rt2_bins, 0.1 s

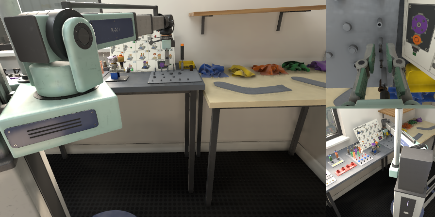R 601 480 913, 0 0 -100, 48 88 0, 19. Base. Camera 68 -543 1161, 39 81 -44, 89 -45 -5

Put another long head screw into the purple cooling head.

0 128 128 128 128 128 128 255 128 128 128
